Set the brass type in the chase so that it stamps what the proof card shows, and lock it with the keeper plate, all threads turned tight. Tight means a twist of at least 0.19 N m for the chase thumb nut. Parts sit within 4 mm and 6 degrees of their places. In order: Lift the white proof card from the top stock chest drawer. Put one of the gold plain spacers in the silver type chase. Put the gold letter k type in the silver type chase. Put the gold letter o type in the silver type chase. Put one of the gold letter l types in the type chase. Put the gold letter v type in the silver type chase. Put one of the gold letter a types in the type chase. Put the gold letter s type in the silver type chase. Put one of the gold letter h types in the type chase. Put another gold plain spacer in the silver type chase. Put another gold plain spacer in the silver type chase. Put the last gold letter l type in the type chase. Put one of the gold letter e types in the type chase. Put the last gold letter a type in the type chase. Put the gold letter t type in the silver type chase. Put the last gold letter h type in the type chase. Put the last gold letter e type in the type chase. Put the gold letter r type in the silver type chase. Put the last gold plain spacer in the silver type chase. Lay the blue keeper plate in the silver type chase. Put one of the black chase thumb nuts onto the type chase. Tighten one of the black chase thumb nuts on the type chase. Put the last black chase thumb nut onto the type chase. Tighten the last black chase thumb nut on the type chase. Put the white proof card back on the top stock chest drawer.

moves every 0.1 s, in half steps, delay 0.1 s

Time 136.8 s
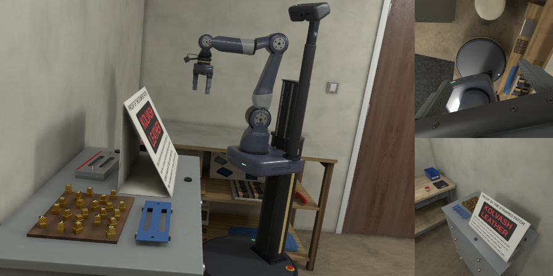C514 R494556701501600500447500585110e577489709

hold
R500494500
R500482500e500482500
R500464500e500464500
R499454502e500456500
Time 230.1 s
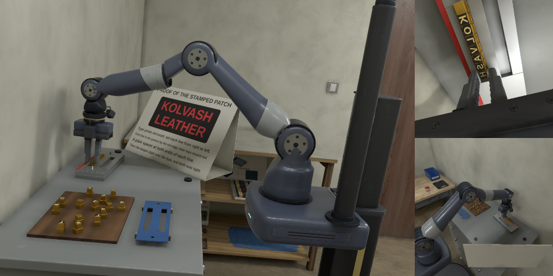C514 R415602536500600500600500494018e496510528

R514476449500472500500
R518482421500458500500
R521490399500446500500
R523496389500440500500
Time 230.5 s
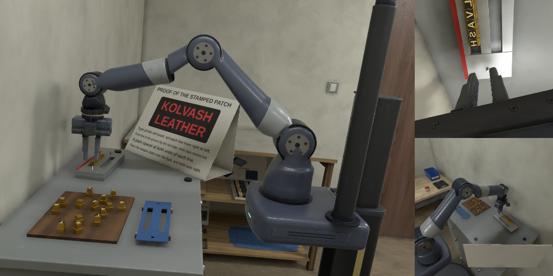C514 R418597523500600500598500519021e499506522

R525498387500440500500
R525500387500440500500
R525502385500438500500
R525502387500438500500
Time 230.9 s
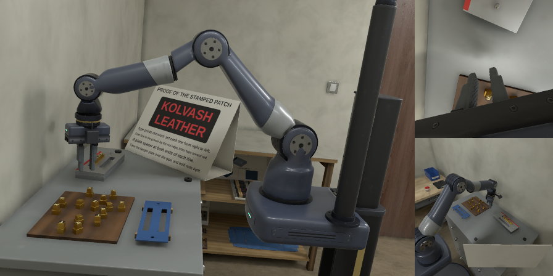C514 R423597497500600501579499562021e502503510

R525504391498440500500
R523508397498444500500
R520514411498454500500
R515522437500466500500
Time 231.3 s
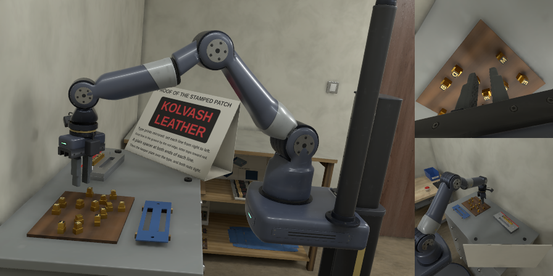C514 R427598474500600500545500589021e504504499

R509520468500480500500
R506508490
R504502500
hold
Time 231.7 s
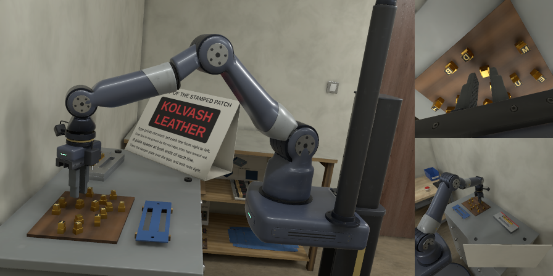C514 R428601467500600500533499594021e504506494

hold
hold
hold
R502500506
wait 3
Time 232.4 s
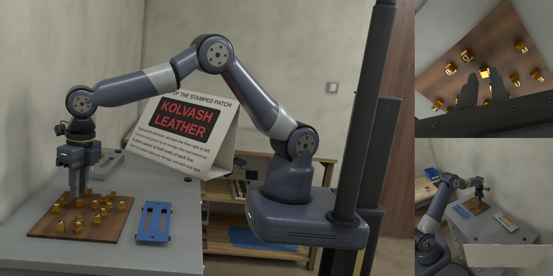C514 R428601467500600500533500594021e504506494

R504510504500502502497
R504520504500504502500
R504524502500504500500
R504522502
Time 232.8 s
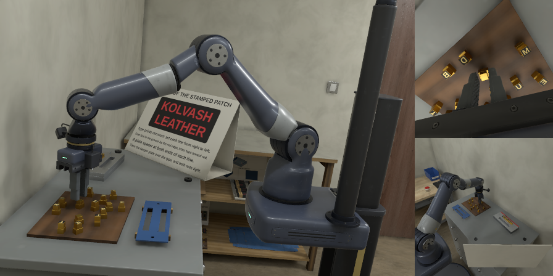C514 R428603468500600500535500594018e503506494

R504514502
R502506502498500500491
R502502502
R504502502500500500496
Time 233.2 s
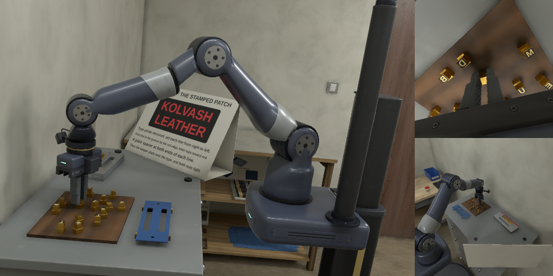C514 R428606467500600500536500593012e502508494

R504502502
R504500502500500500496
R504492502500500500504
R504480504
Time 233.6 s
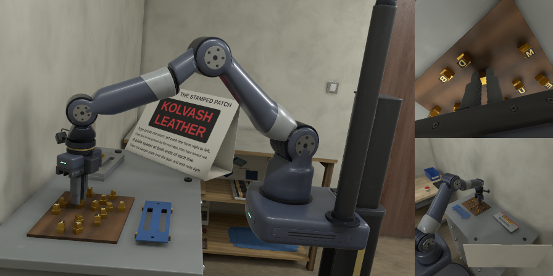C514 R428606467500600500536500593011e502508494

R502468502
R502460506500498500500
R501464518500486500500
R496470536500472500500
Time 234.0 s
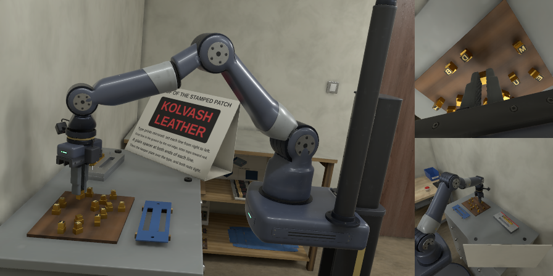C514 R428599468500600500534500594011e504505494

R491478564500450500500
R486486589500430500500
R483490605500418502500
R483496609500412502500
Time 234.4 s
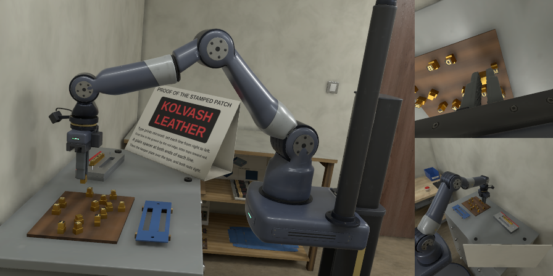C514 R425594483500600500492500600011e504503501

R481500611502410500500
R481502611502410500500
R481502609500410502500
R483502611500410502500
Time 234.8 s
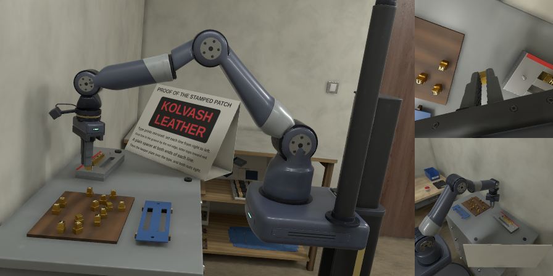C514 R420594507500600500431501572011e502503512

R485504603502416500500
R484510597502420500500
R489516573502440502500
R496520548502460502500
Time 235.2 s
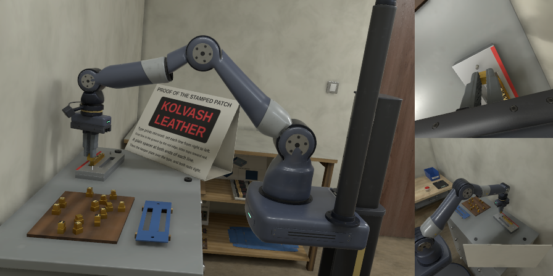C514 R416595529501600499402501520011e499507523

R499512520502480500500
R502506506500494500500
R504502500
hold
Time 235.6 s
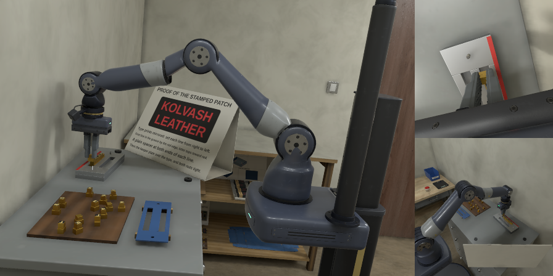C514 R415598533500600500400500507011e497509526

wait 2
R504502498
hold
R504502498
hold
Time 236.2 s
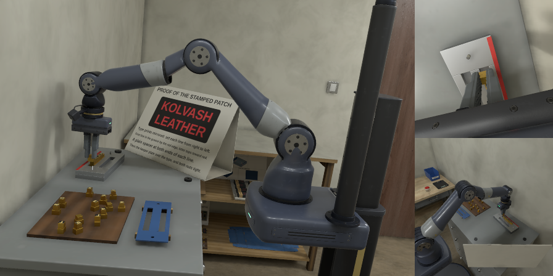C514 R415598533500600500400500507011e497509526

R504500500
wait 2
R504502502
R504506502
R504512500500498500500
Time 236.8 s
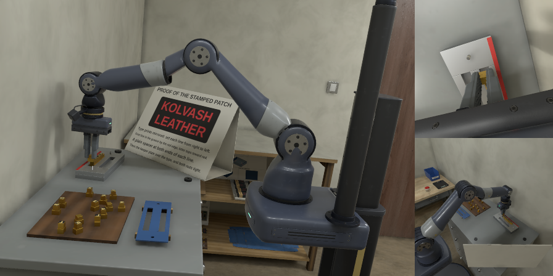C514 R415598533500600500400500507011e497509526

R504516500
R502518500
R502518502
R504518502
